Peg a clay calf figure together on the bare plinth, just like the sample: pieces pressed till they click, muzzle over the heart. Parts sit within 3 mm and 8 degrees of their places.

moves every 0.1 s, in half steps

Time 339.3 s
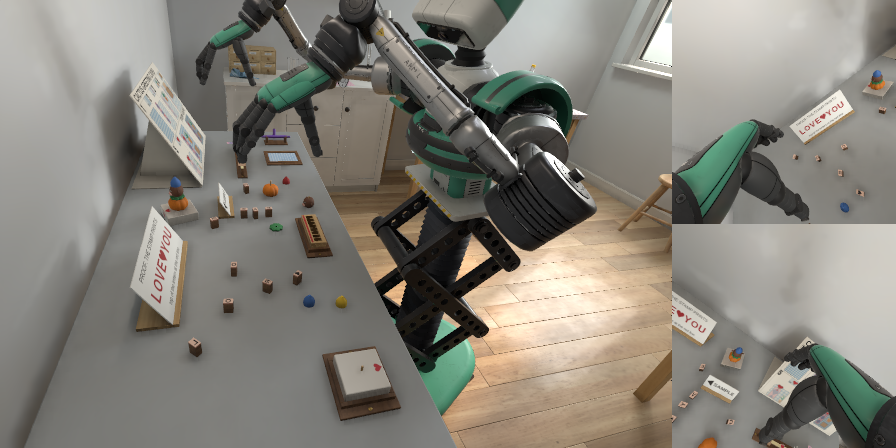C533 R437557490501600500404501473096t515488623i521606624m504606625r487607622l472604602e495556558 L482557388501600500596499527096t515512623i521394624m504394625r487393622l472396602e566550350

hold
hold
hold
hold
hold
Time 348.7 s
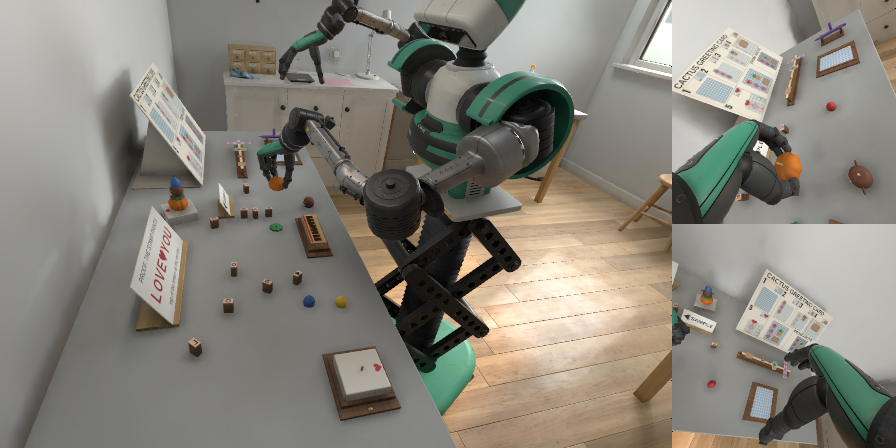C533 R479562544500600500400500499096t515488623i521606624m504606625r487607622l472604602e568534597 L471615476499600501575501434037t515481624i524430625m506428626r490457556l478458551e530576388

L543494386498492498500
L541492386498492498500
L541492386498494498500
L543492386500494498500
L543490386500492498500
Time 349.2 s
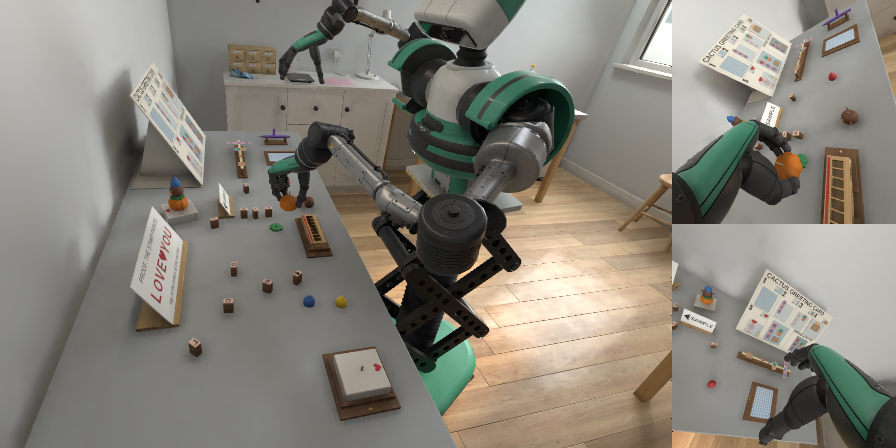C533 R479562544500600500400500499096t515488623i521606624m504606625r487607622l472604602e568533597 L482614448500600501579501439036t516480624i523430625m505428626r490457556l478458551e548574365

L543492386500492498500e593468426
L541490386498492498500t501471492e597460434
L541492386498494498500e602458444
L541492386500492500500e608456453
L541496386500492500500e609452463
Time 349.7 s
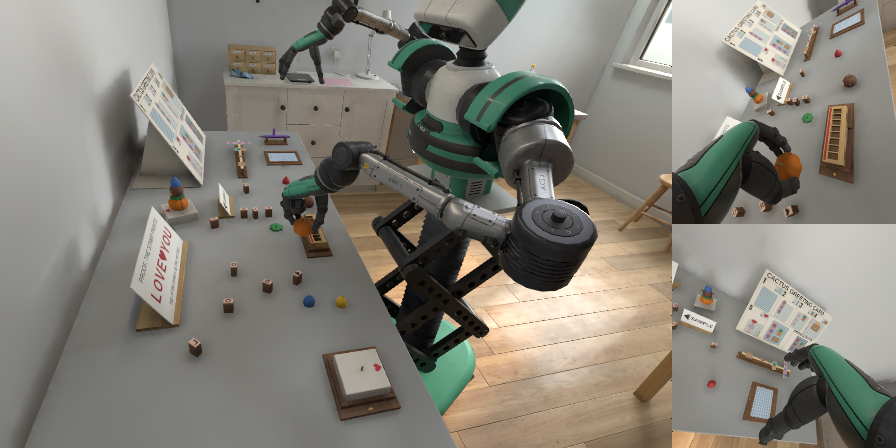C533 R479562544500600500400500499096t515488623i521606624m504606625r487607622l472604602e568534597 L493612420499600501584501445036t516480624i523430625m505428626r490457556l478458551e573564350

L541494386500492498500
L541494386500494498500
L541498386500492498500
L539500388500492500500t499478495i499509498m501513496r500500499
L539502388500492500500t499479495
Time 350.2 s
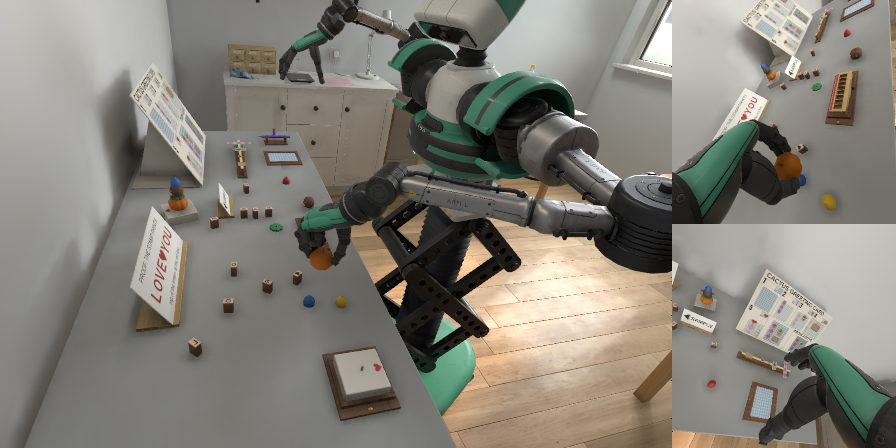C533 R479562544500600500400500499096t515488623i521606624m504606625r487607622l472604602e568534597 L504611392500600501587501451037t515481625i524430625m506428626r490457556l478458551e599551346

L541504388498492500500
L541506386498492498500
L541508388500492498500
L539510386500492500500
L539514390500492500500
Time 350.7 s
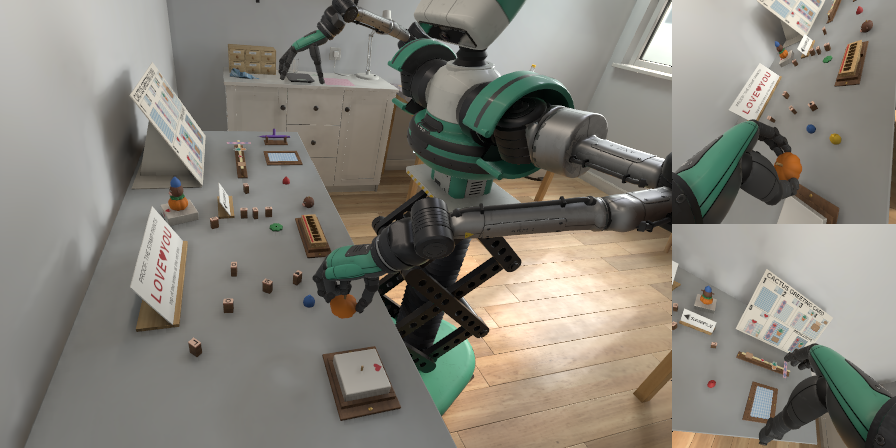C533 R479562544500600500400500499096t515488623i521606624m504606625r487607622l472604602e568534597 L514613363500600500590501457037t514481624i524430625m507427626r490457556l478458551e615541350

L534516402
L529516421500496498500
L522512443500496500500e510504504
L514508461
L507504480498498500500
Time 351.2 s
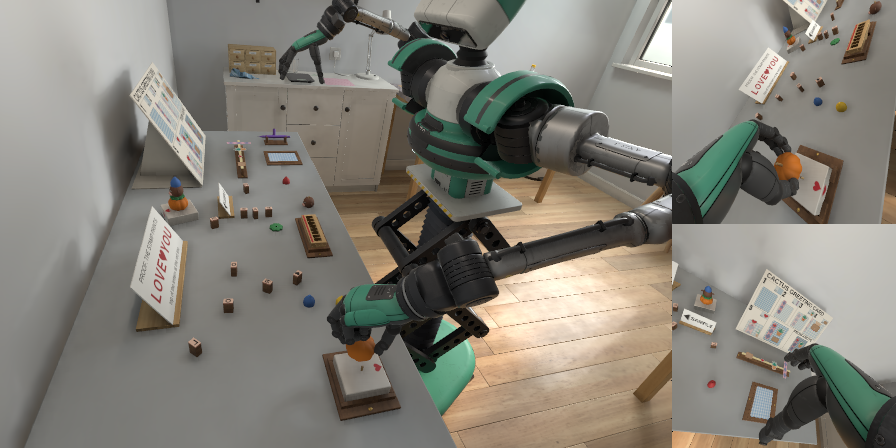C533 R479562544500600500400500499096t515488623i521606624m504606625r487607622l472604602e568533597 L521616347500600501592501460037t514481624i524430625m507427626r490457556l478458551e619540352

hold
Lt502478495
L500498500
hold
L502502500t502477494m499514495
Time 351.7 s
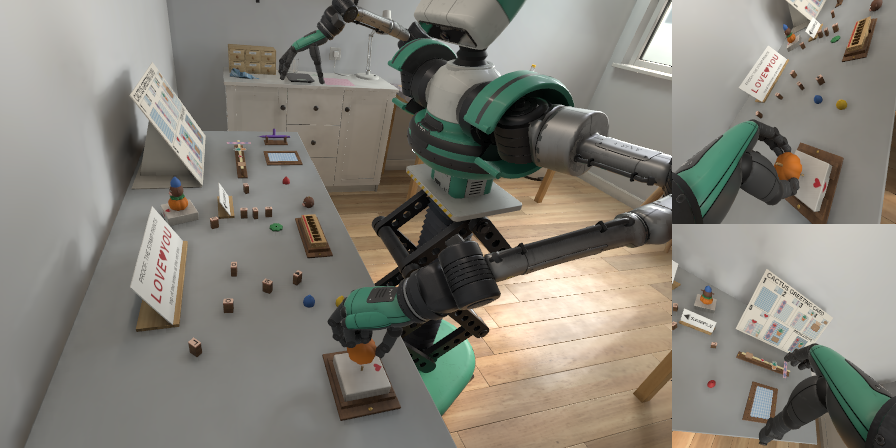C533 R479562544500600500400500499096t515488623i521606624m504606625r487607622l472604602e568533597 L521617347500600500592500460037t515481624i524430625m507427626r490457556l478458551e619540352

L504506500
L506510500
L506510500
L506510500
L504510498
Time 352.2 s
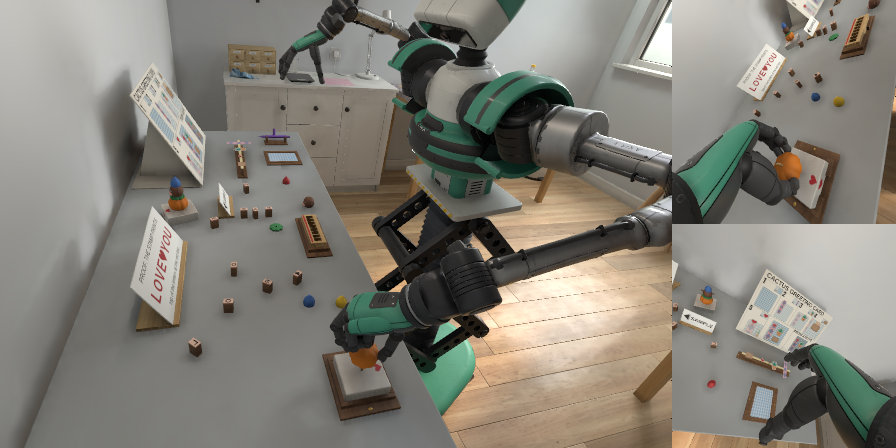C533 R479562544500600500400500499096t515488623i521606624m504606625r487607622l472604602e568533597 L522619347500600500592500460037t515481624i524430625m506428626r490457556l478458551e619540352

L504510498
L502512500
L502512500
L502512500
L500510500
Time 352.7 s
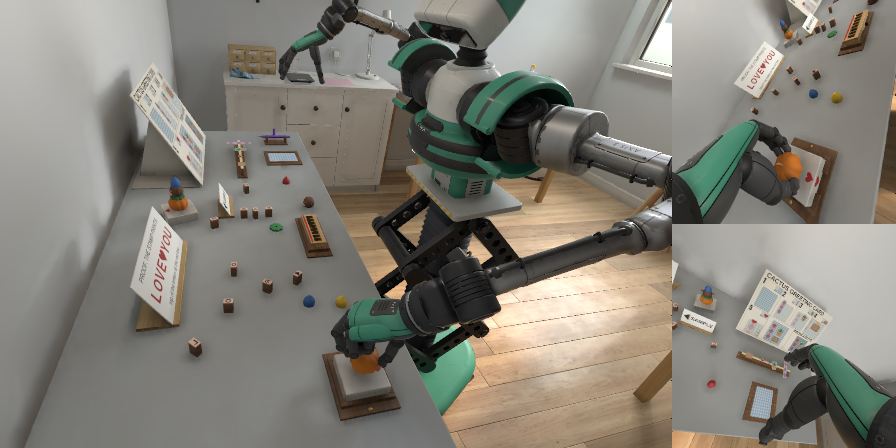C533 R479562544500600500400500499096t515488623i521606624m504606625r487607622l472604602e568533597 L523622347500600500592500460037t515481624i524430625m506428626r490457556l478458551e619540352

L500508500
L500506500
L500508500
L500508500
L500508500
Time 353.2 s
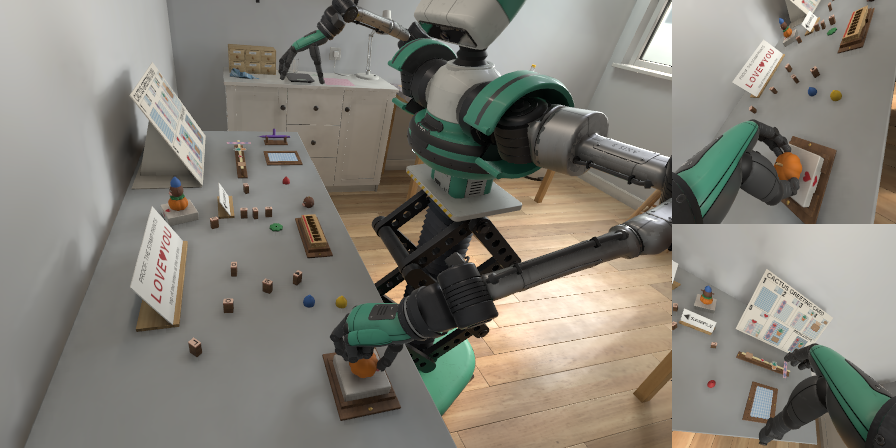C533 R479562544500600500400500499096t515488623i521606624m504606625r487607622l472604602e568533597 L523624347500600500592500460037t515481624i524430625m506428626r490457556l478458551e618541352

L500508500
L500508500
L502510500t501474494i499511498m500515495
Lt502470492i498512497m500517494
L500500500t502467490i498514497m500518493
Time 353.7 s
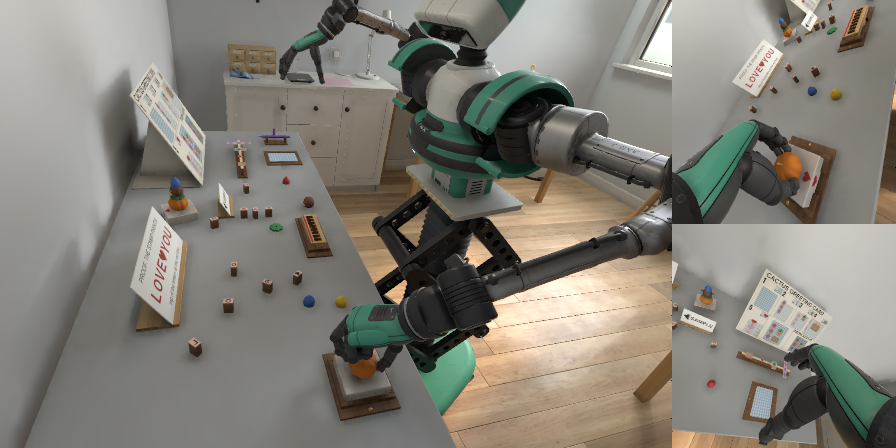C533 R479562545500600500400500499096t515488623i521606624m504606625r487607622l472604602e568533597 L522625347500600500592500460037t515481624i524430625m506428625r490457556l478458551e617541351

hold
hold
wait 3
L500504500
L502506500
L502510500
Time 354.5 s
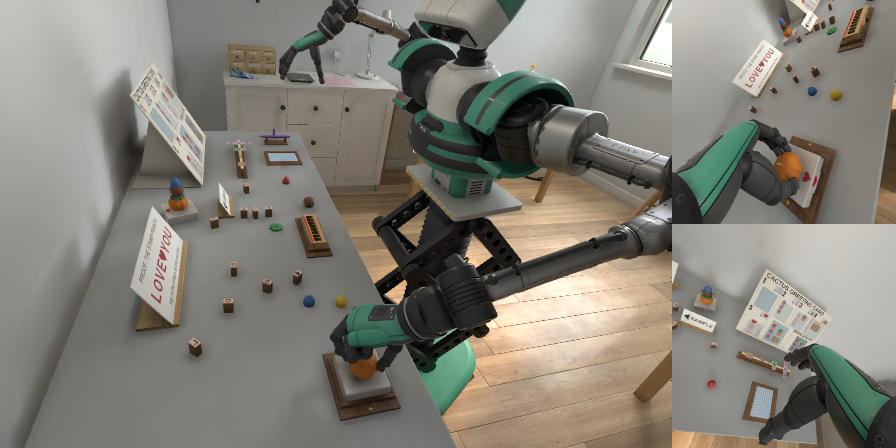C533 R479562544500600500400500499096t515488623i521606624m504606625r487607622l472604602e568533597 L522625347500600500592500460036t515481624i524430625m506428625r490457556l478458551e618541351

L500514500
L500518500
L502520500
L502522500
L502522498
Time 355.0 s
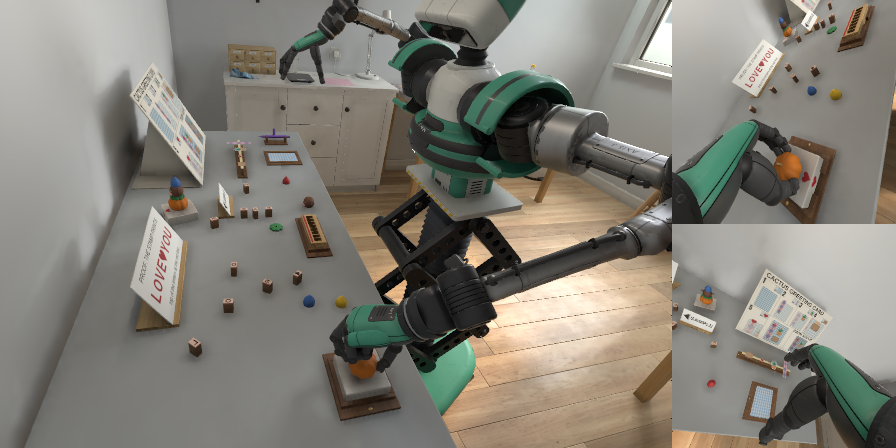C533 R479562545500600500400500499096t515488623i521606624m504606625r487607622l472604602e568533597 L522625347499600499592500460037t515481624i524431625m506428625r490457556l478458551e617541351

L502522498t503467490i498515496m500516495
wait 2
L502516498t501481496i499508498m500509497
L502510500t500498500i500501500m500501500
L502506500t500501500i500499500m500499500
L502502500t500501500i500498500m500499500
L502500500t500501500i500498500m500498500
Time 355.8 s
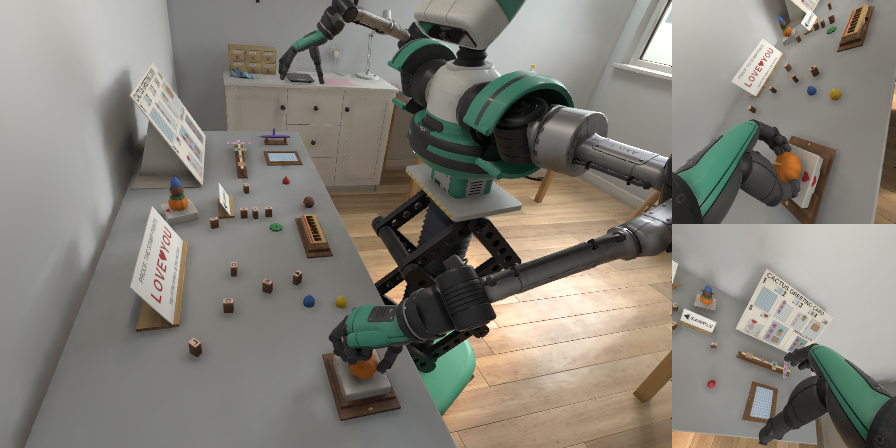C533 R479562544500600500400500499096t515488623i521606624m504606625r487607622l472604602e568533597 L522625347500600500592500460041t515484624i524428625m506426625r490457556l478458551e617541351

L502498500t500502500i500498500m500498500
L500492500t500507500i500490500m500492500r500501502l500501501
L500484500t500508500i500488500m500488500r500502506l500502505
L500470500t500506500m500492500r500501504l500502504
L500456500t500502500m500497500r500502504l500500504
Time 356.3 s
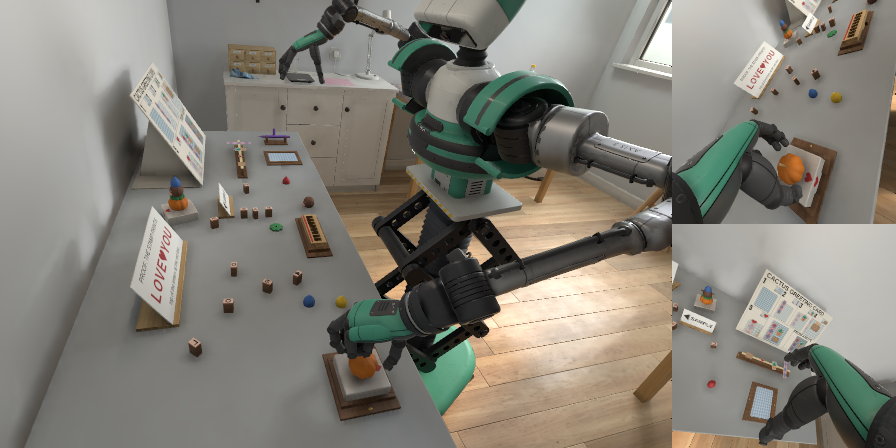C533 R479562544500600500400500499096t515488623i521606624m504606625r487607622l472604602e568533597 L523621347500600500592500460061t515491624i524416625m506415625r490459560l478460555e618540352

L500446500m500501500r500501505l501501504
L500444500l501501504
L500452500
L500462498r500500502l500500502
L500478500l500500501
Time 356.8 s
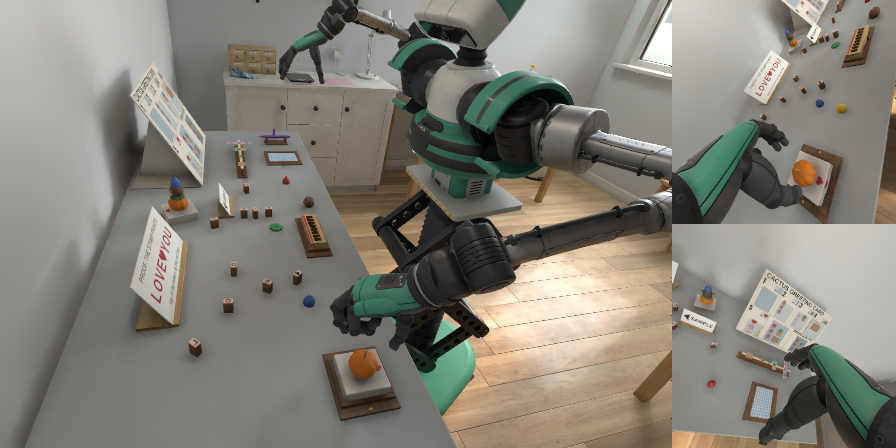C533 R479562544500600500400500499096t515488623i521606624m504606625r487607622l472604602e568533597 L522609347500600500592500460060t515491624i524416625m506416625r490460566l479461559e622537354

hold
L500498500
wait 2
Li499499500m500501500
Lt500505501i498494501m499512496
Lt500512501i495486501m498529481
Lt500518499i494484499m499535463
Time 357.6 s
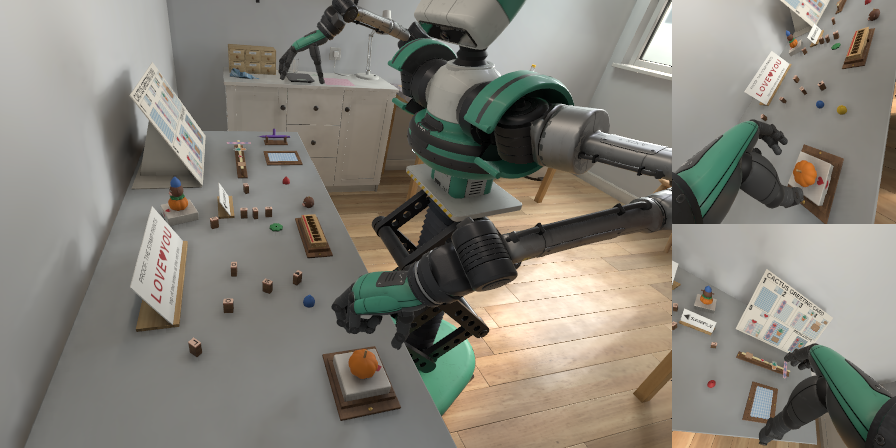C533 R479562544500600500400500499096t515488623i521606624m504606625r487607622l472604602e568533597 L522609347500600500592500460062t515497625i522408627m505430619r490460566l479461560e622537354

Lt500516498i493486497m501526461
Lm501512473
Li498495498m501504488
Lm501502493
Lm500500495
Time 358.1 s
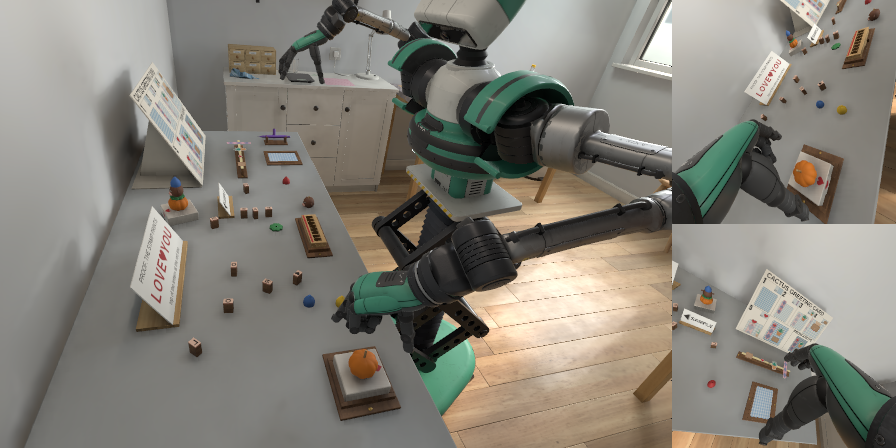C533 R479562544500600500400500499096t515488623i521606624m504606625r487607622l472604602e568533597 L522609347500600500592500460070t515512623i515397624m506457578r490460566l479461560e622537354

hold
hold
L483496515500492500500t500491502i500504501
L465494532500482500500t500486502i500510501
L444492554500470500500t500485499i500511500
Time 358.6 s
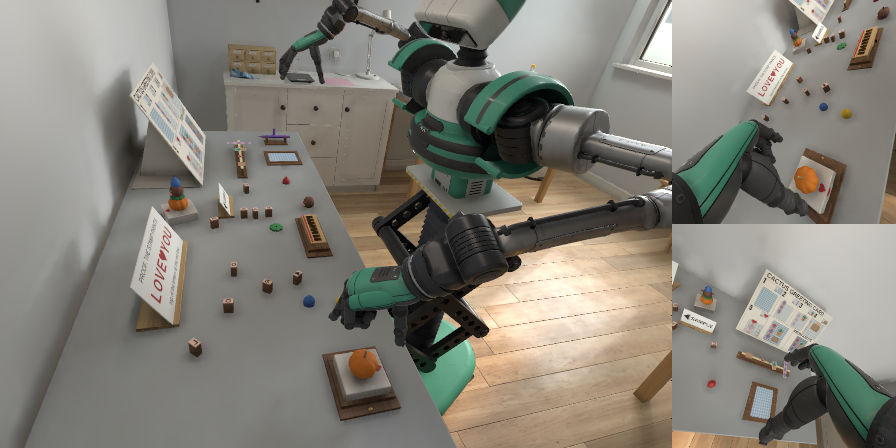C533 R479562544500600500400500499096t515488623i521606624m504606625r487607622l472604602e568533597 L519608349500600500594500465060t515505625i515403626m506456574r490460566l479461560e620537353

L433492567500464500500t500489496
L429496577500460500500t500491490i500507491
L431500579500458500500t501489484i500511483
L433504583500458500500t501490486i501511483
L437506583500458500500t500495492i500503493
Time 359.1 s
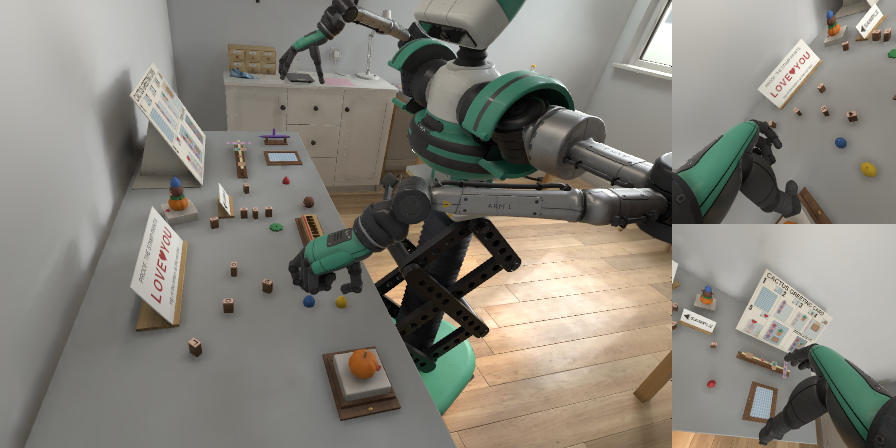C533 R479562544500600500400500499096t515488623i521606624m504606625r487607622l472604602e568533597 L502608367501600500600499498031t516485609i516422610m506456574r490460566l479461560e608544348

L440510585500458502500t499500499
L444512586500458502500t500496499i501504498m500500499r500499499l500500499e398574496
L448516590500458502500t500499499i500502498m501500500r500499500l501500500e386576509
L450516592500458500500t500497499i500502500e379574521
L454520594500458500500t500501500i500499500r500500501e375574535
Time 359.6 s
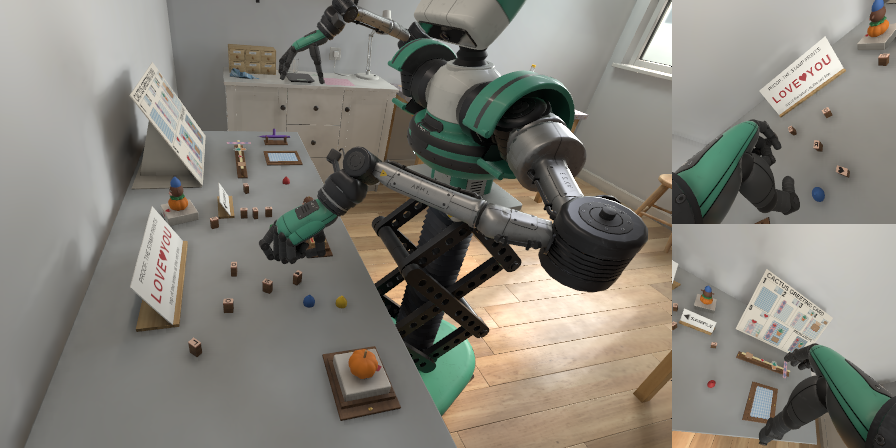C533 R479562544500600500400500499096t515488623i521606624m504606625r487607622l472604602e568533597 L488611389500600501594500533027t516482607i516424608m507456574r490459566l479461559e582563348

L458522594500458500500
L464526596500458500500m499500500
L466522598500458500500
L470524599498460498500
L472524599498460498500e400540596
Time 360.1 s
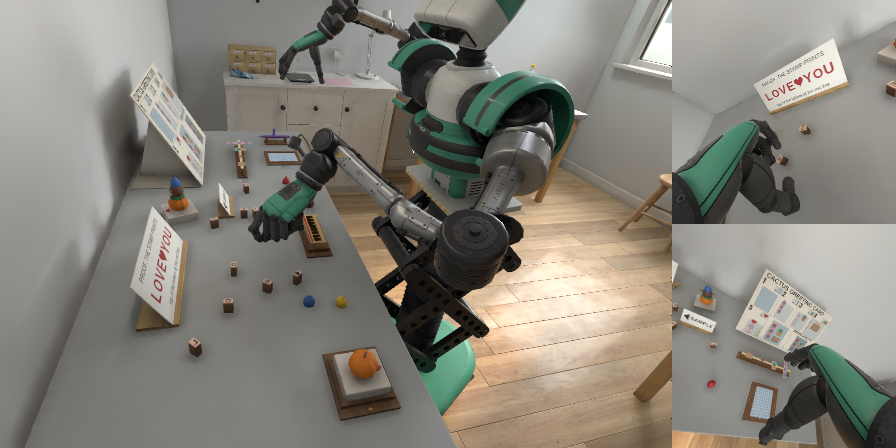C533 R479562544500600500400500499096t515488623i521606624m504606625r487607622l472604602e568534597 L478617413500600500576500565028t516483607i516423608m506456574r490460566l479461560e553579364

L476524599500458500500e412532602
L480522601500458500500e423524607
L484520605500460500500e420488601
L488518605500462500500e416446590
L494514590500466500500e425430579
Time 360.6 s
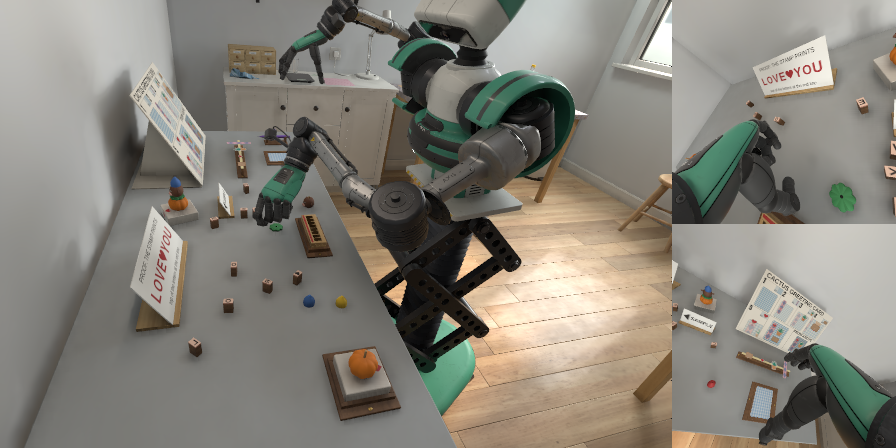C533 R479562544500600500400500499096t515488623i521606624m504606625r487607622l472604602e568533597 L473622439500600500549500587028t516483607i516423608m506456574r490460566l479461560e531579389

L497510572500470500500e447444570
L500504552502478500500e466464555
L502502538502484500500e480480541
L501502520e491490522
hold
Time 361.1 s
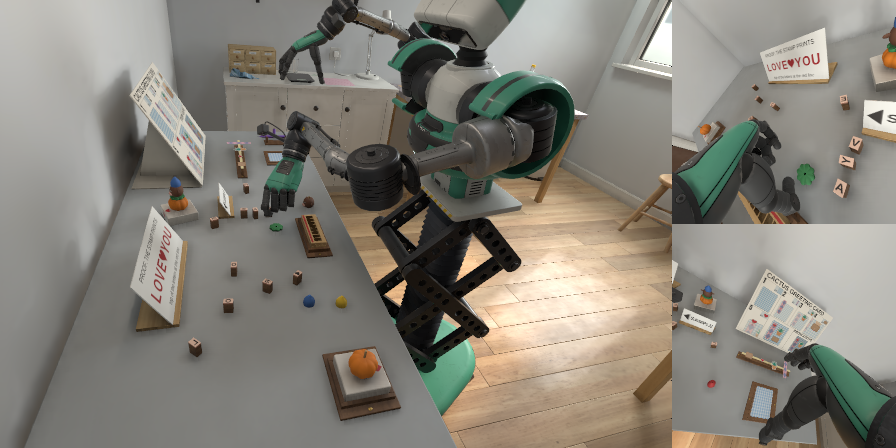C533 R479562544500600500400500499096t515488623i521606624m504606625r487607622l472604602e568533597 L473624451500600499533501594028t516483607i516423608m506456574r490460566l479461560e522570402

hold
hold
hold
L500512506e496494504
L500526510500502498500e494490508
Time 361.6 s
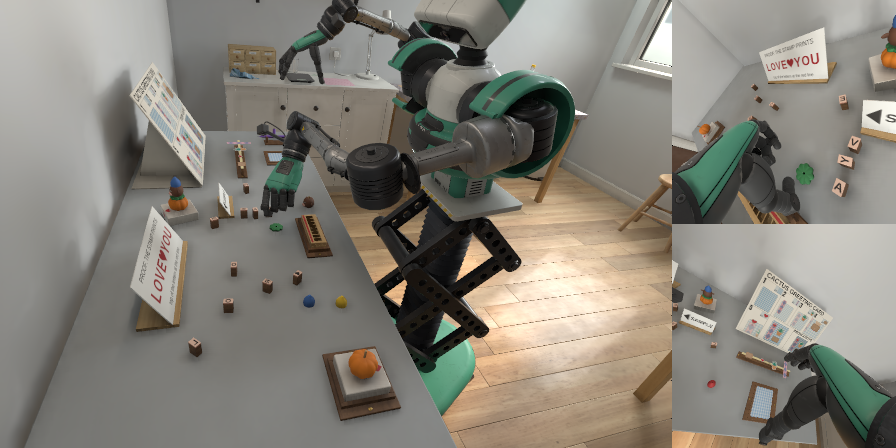C533 R479562544500600500400500499096t515488623i521606624m504606625r487607622l472604602e568533597 L473625452500600500533500594028t516483607i516423608m506456574r490460566l479461560e522569402

L500538510500504498500e496500510
L500542508e502510510
L500544506
L500536502
L500526500
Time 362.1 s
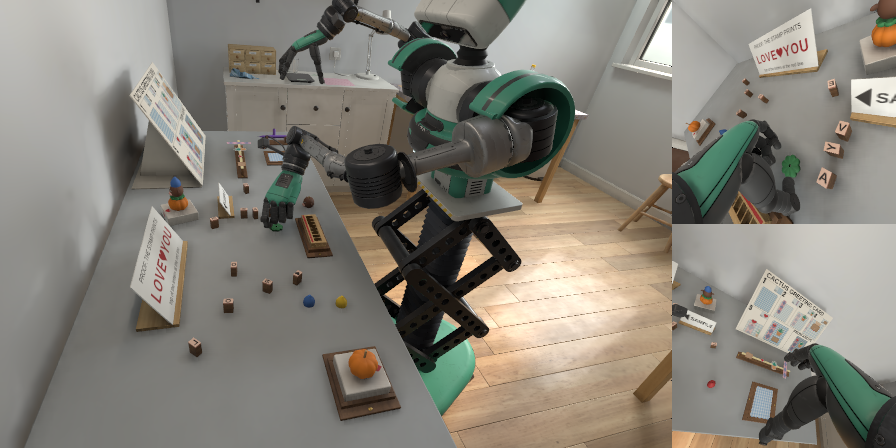C533 R479562544500600500400500499096t515488623i521606624m504606625r487607622l472604602e568533597 L473635454501600500535500594028t516483607i516423608m506456574r490460566l479461560e522571405

L500516500
L500508500
L502504500
hold
hold
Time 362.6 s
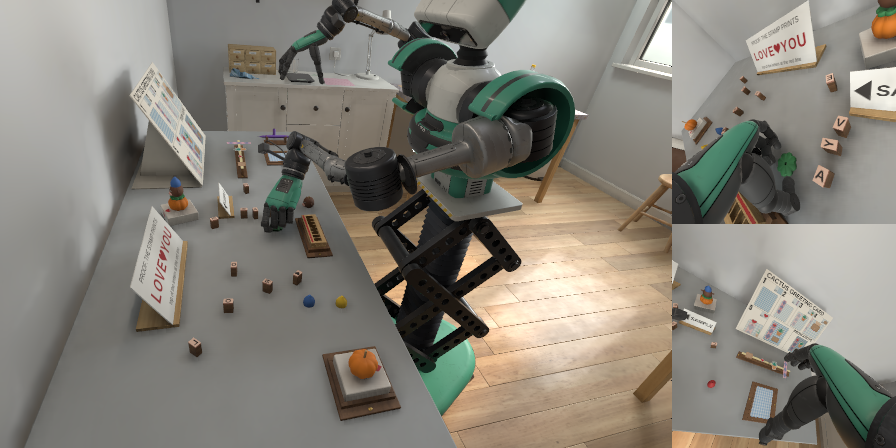C533 R479562544500600500400500499096t515488623i521606624m504606625r487607622l472604602e568533597 L473637454500600500535500594028t516483607i516423608m506456574r490460566l479461560e523573405

hold
L498500502
L498504504
L498506504
L500506502
L500504500
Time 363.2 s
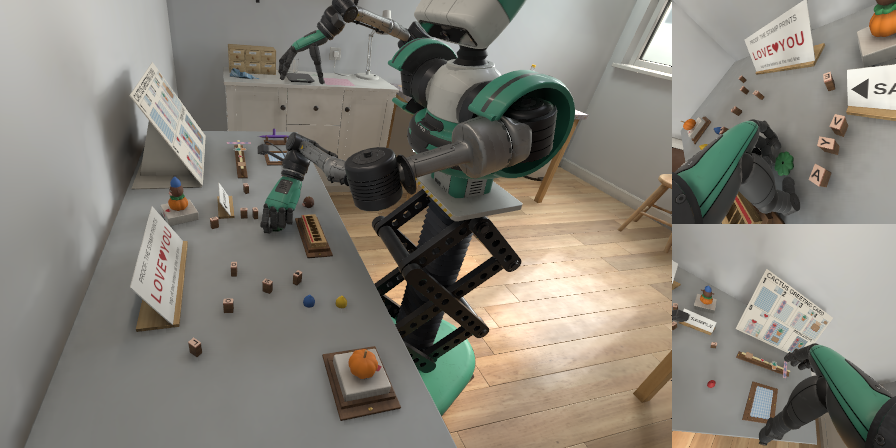C533 R479562544500600500400500499096t515488623i521606624m504606625r487607622l472604602e568533597 L472638454500600500535500594028t516483607i516423608m506456574r490460566l479461560e523573406

L500506500
L500506500
L502506500
L502504500
L500506500
L500498500
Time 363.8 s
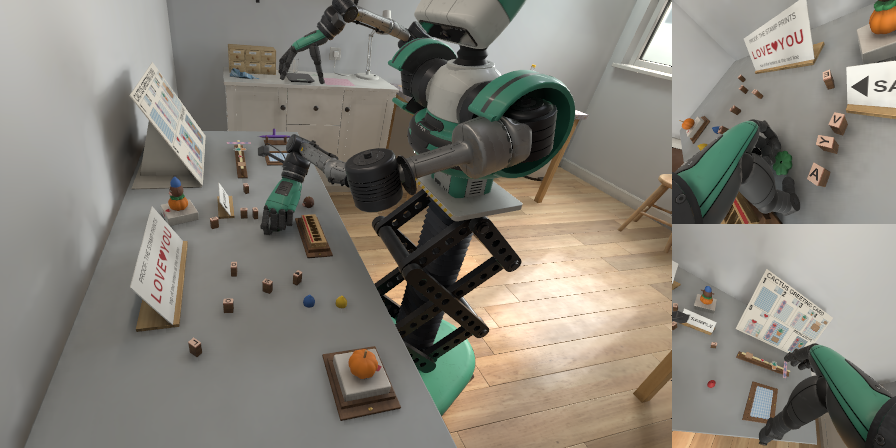C533 R479562544500600500400500499096t515488623i521606624m504606625r487607622l472604602e568533597 L472639454500600500535500594028t516483607i516423607m506456574r490460566l479461560e523574406

hold
hold
hold
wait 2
L500502500
L500504500t501496500i500503500
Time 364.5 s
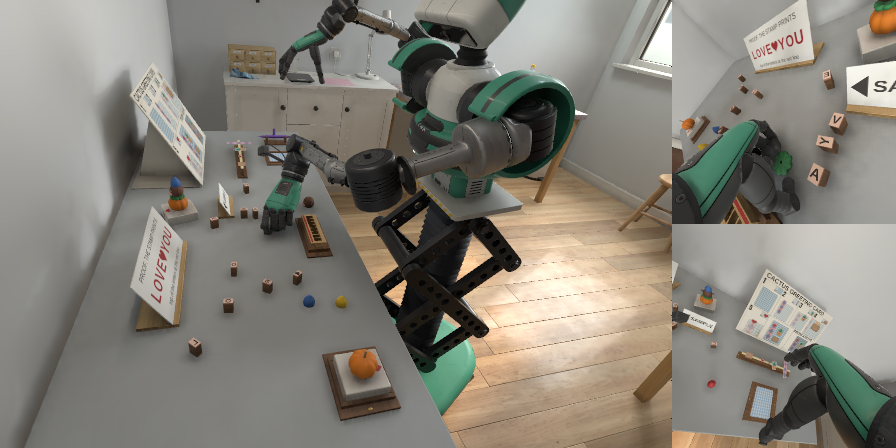C533 R479562544500600500400500499096t515488623i521606624m504606625r487607622l472604602e568533597 L472639454500600500535500594028t516483607i516424607m506456574r490460566l479461560e523574406

Lt501494499i500505500
hold
Li500505501
Lt500499500i500505500
hold
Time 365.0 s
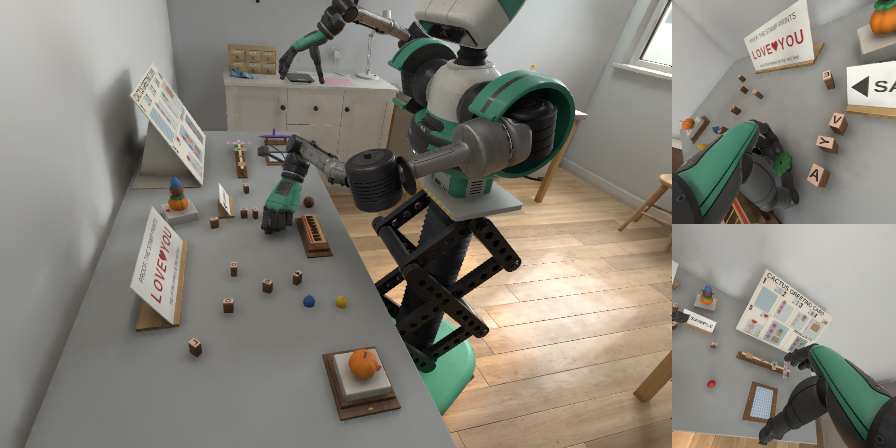C533 R479562544500600500400500499096t515488623i521606624m504606625r487607622l472604602e568533597 L472639454500600500535500594019t517477606i517430607m506456574r490460566l479461560e523574406

Lt500504500i501505500
hold
Li501504501
Li500504501
Lt499501501i500504501
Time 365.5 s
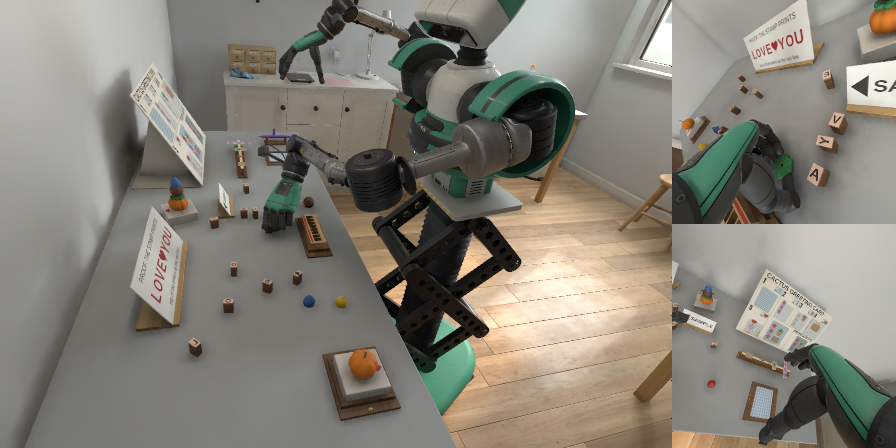C533 R479562544500600500400500499096t515488623i521606624m504606625r487607622l472604602e568533597 L472639454500600500535500594020t517481606i518436607m506457574r490460566l479461560e523574406

Li500505500
Lt500497500i500502499m500500499r500500499l500500499
Lt500496499m500500498r500500497l500500498
Lt501495499i501503499m500500497
L500494498r500500497l500500498
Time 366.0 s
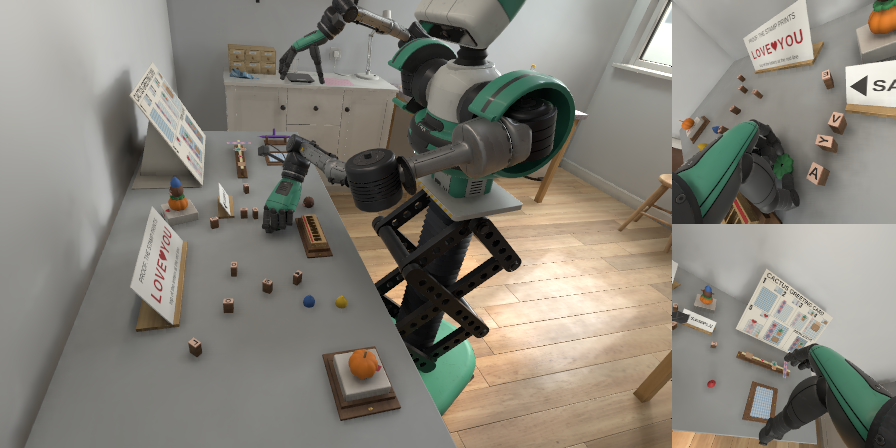C533 R479562544500600500400500499096t515488623i521606624m504606625r487607622l472604602e568533597 L473639455500600500535500594018t517479607i518435608m506457572r490460564l479461558e523574406

L500486498i501506498m500500498l500499498
L500470498m500500498r499499498
L500456500t500497498i501507497m500500497r499499498l500499498
L500442500e492468490
L502440500t499495497i501508496m500500498r500499498l500500498e488452491
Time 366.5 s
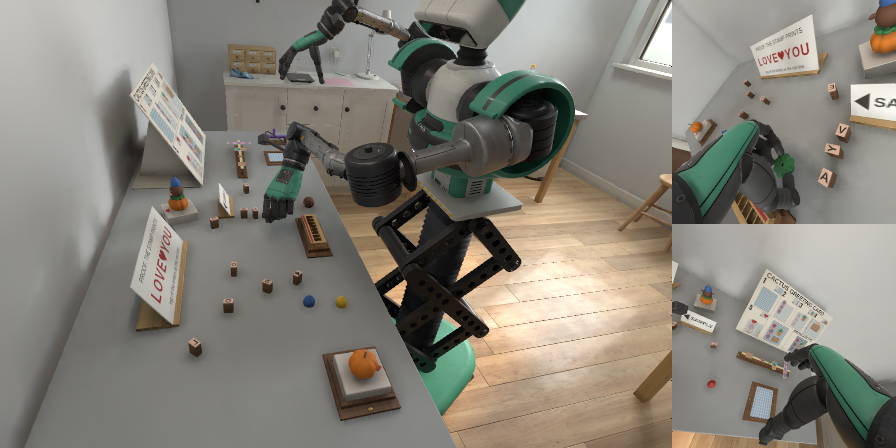C533 R479562544500600500400500499096t515488623i521606624m504606625r487607622l472604602e568533597 L472630454500600500535500594017t517478607i518435608m506457568r490459561l478460555e522570404

L500444500e486444493
L500458500t499494497i501510496m501499498r500499498l500499498e488450497
L500476500e494468498
Lt499493496i502511495m500499498r500500498
L502498500
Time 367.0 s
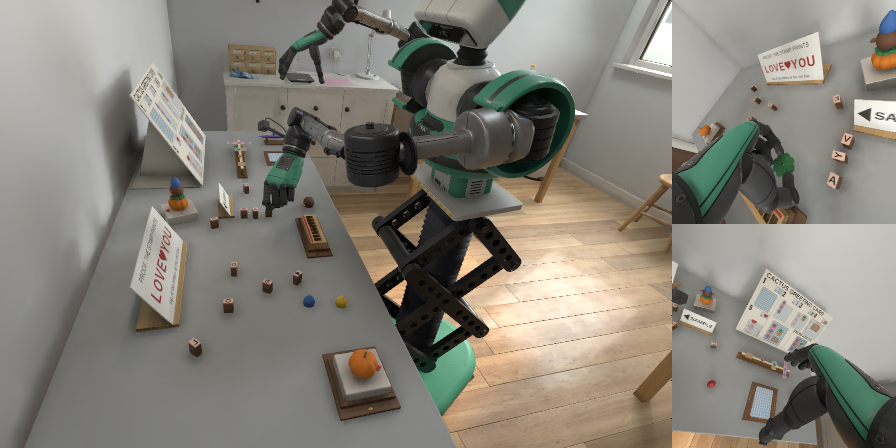C533 R479562544500600500400500499096t515488623i521606624m504606625r487607622l472604602e568533597 L472622454500600500535500594017t517477608i517435608m506455566r490458558l478459553e520561403

Lt499492495i502512494m500500498r500499498l501500499
hold
L503498488500502500500e501490486
L515498467500506500500m500500499r500500499l500499499e504474462
L527496439500508500500e515470431
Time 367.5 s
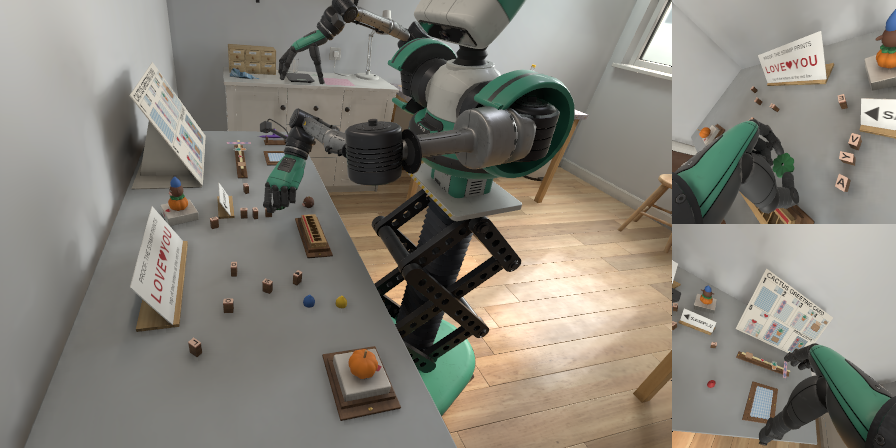C533 R479562545500600500400500499096t515488623i521606624m504606625r487607622l472604602e568533597 L474622450500600500537500593017t517477608i517435608m507455564r490457557l478458551e520558400

L538492414500512500500e526460409
L544488400500514500500e540452396
L546486394500514500500e552456394
L546484396500514498500e564466395
L546482396500514498500e574474399
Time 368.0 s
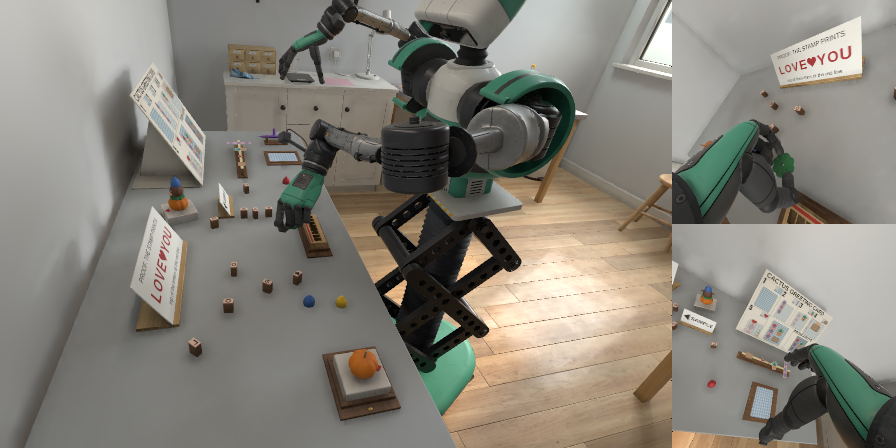C533 R479562544500600500400500499096t515488623i521606624m504606625r487607622l472604602e568533597 L485619426500600500548500588017t517477608i517435608m507455563r490457556l478458551e531549376

L546480398500514500500e584476406
L546480396500514500500e596478412
L546480398498516500500e609480417
L546482398498516500500e621496425
L546482398500514500500
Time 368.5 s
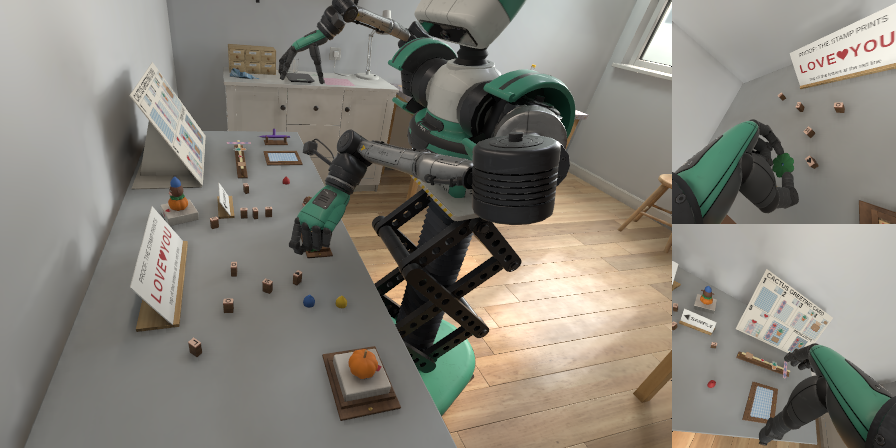C533 R479562544500600500400500499096t515488623i521606624m504606625r487607622l472604602e568533597 L497615400500600500559500581016t516477608i517435608m507455563r490457556l478458551e557544354

L544484396500514500500
L546486394500514500500
L546490396498514500500
L546492396498514500500
L546496396498514500500
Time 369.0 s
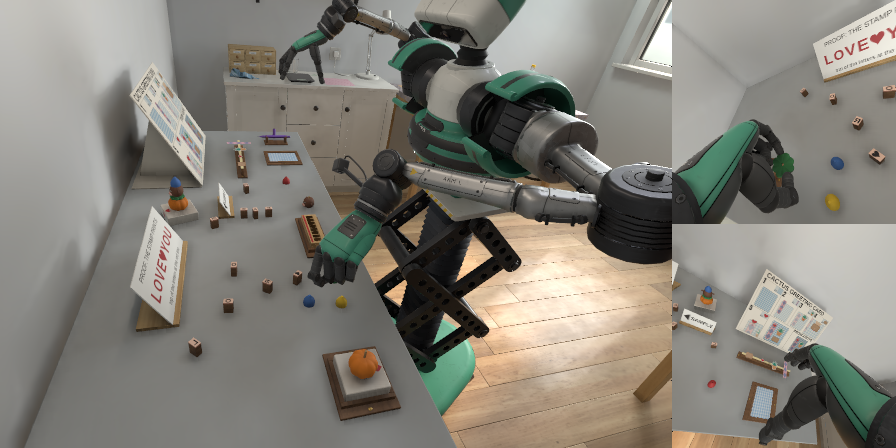C533 R479562544500600500400500499096t515488623i521606624m504606625r487607622l472604602e568533597 L509612374500600500569500573016t516477608i518435608m507455563r490457556l478458551e594548346

L546502394500514500500
L546508394500514500500e622522533
L542512402500512502500e598520534
L535514418498512502500e573516531
L527516437498510500500
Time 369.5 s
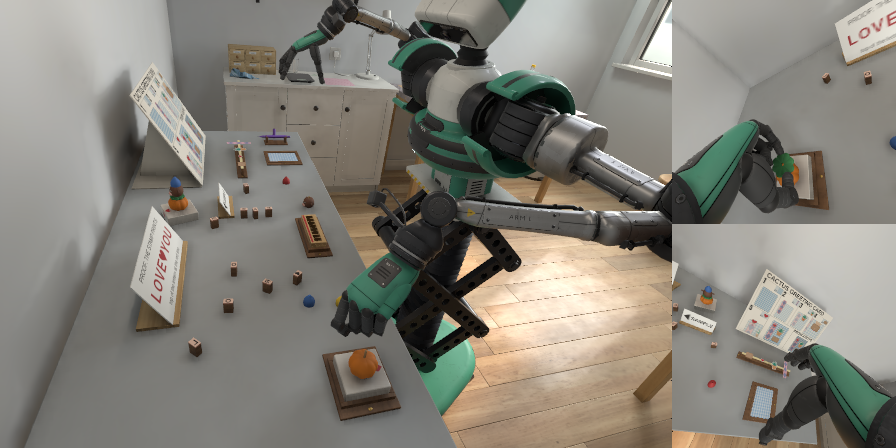C533 R479562544500600500400500499096t515488623i521606624m504606625r487607622l472604602e568533597 L519614350500600500577500564016t516477608i518435607m507455563r490457556l478458551e622553353

L518512455
L511508472500502500500
Lt500492494i502511496
L502500496
hold
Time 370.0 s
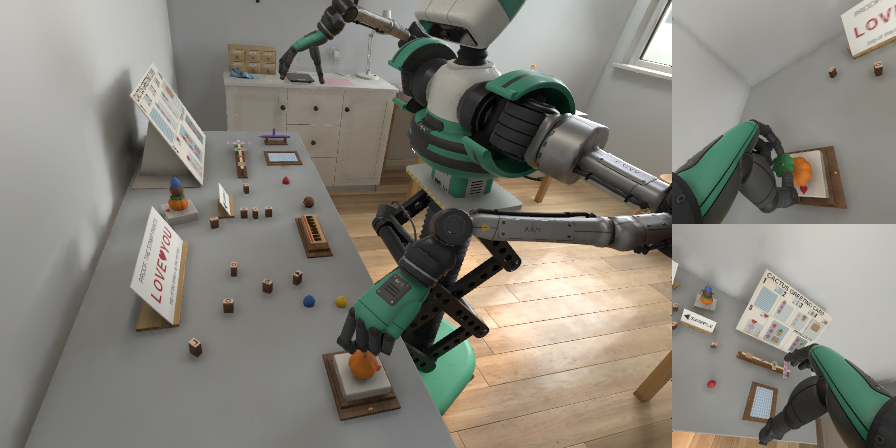C533 R479562544500600500400500499096t515488623i521606624m504606625r487607622l472604602e568533597 L522616345500600500578500563016t516476608i518435608m507455563r490457556l478458551e626553355

hold
L500500502502502500500
L500504500506502500500
L498508498512500501500
L498512498516498501500
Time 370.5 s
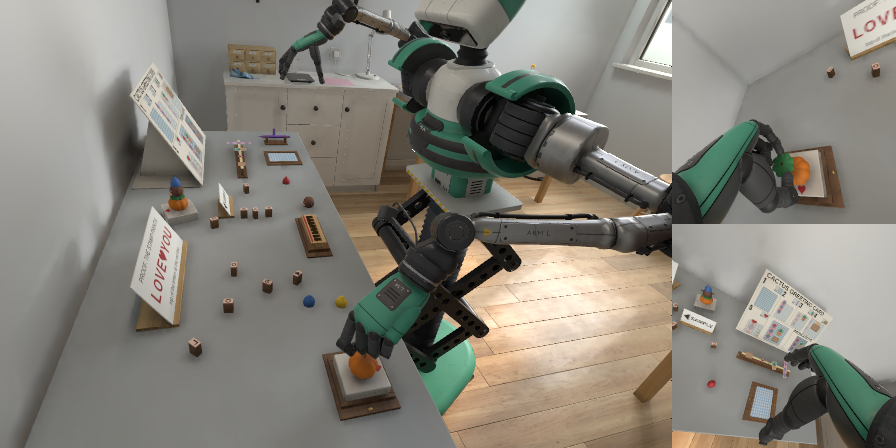C533 R479562544500600500400500499096t515488623i521606624m504606625r487607622l472604602e568533597 L521617345499600506578497563016t516476608i518435608m507455563r490457556l478458551e626553355

L498512500514500501500
L500512500510500500500
L500510500506500500500
L500510500
L500508500
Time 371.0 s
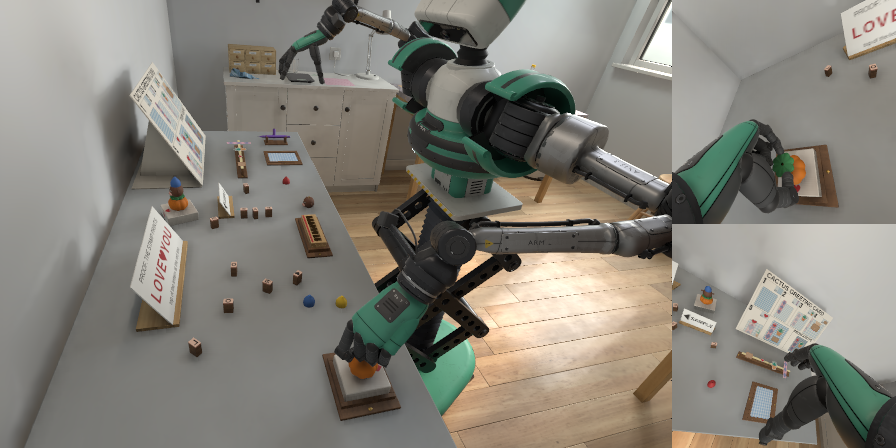C533 R479562544500600500400500499096t515488623i521606624m504606625r487607622l472604602e568533597 L521620346499599512578493562016t516476608i518435608m507455563r490457556l478458551e625553355

L500506502
L500504500
L500504500
L500506500
L500506500
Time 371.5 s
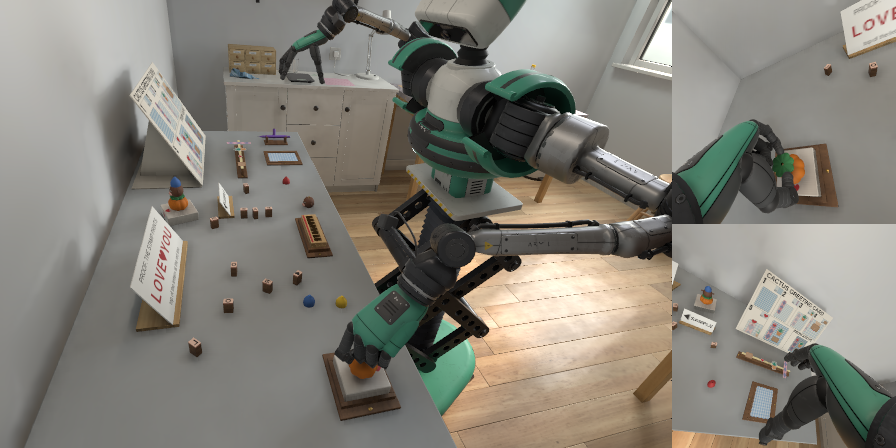C533 R479562544500600500400500499096t515488623i521606624m504606625r487607622l472604602e568533597 L522621346499599512578493562016t516476608i518435608m507455563r490457556l478458551e625553355

L500508500
L498508500
L498510502
L498510502
L500510500
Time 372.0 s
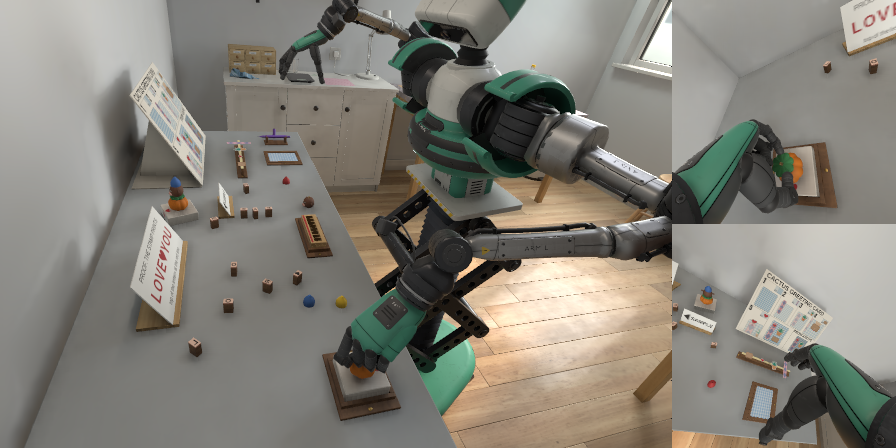C533 R479562544500600500400500499096t515488623i521606624m504606625r487607622l472604602e568533597 L521623346499599512578493562016t516476608i518435608m507455563r490457556l478458551e624553354

L500508500
L500508500
L500508500
L500508500
L500500500
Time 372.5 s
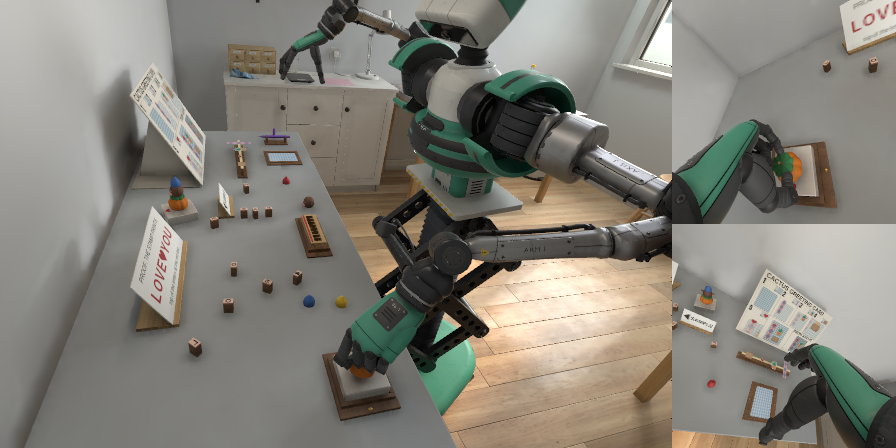C533 R479562545500600500400500499096t515488623i521606624m504606625r487607622l472604602e568533597 L521624346499599512578493562016t516476607i518434608m507455563r490457556l478458551e624552354

hold
hold
hold
Li502511497
hold
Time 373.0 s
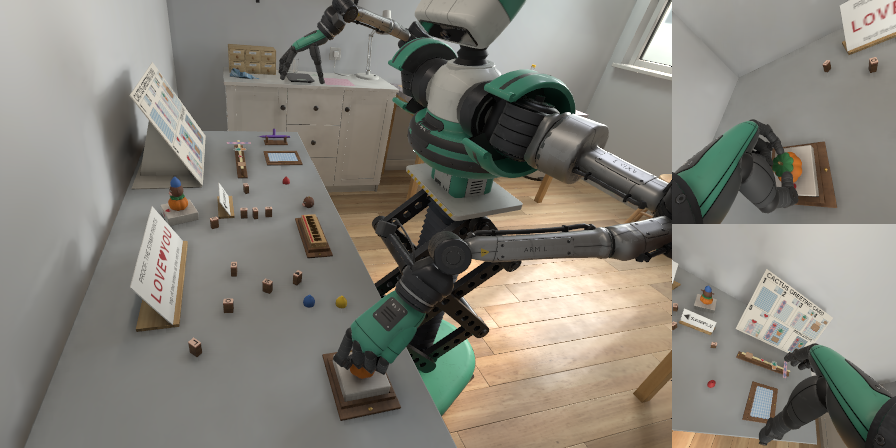C533 R479562544500600500400500499096t515488623i521606624m504606625r487607622l472604602e568533597 L521624346499599512578493562016t516476607i518434609m507455563r490457556l478458551e624552354

Lt500496497i501506498
Lt500501500i499501499
L498500500i499500499
Lt500502500i500499499
Lt500503500i500498500
